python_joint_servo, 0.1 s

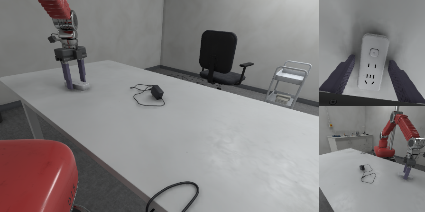R joints -91 52 73 0 56 120, 15 690 18, 0 -1 -100, 49 87 0, 70. Camera 287 -115 311, 14 88 -45, 99 -13 6
arm.servo_j([-1.580, 0.902, 1.266, -0.005, 0.980, 2.094])
arm.gripper.move(0.070)

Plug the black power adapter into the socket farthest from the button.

arm.servo_j([-1.555, 0.841, 1.287, 0.006, 1.019, 2.082])
arm.gripper.move(0.056)
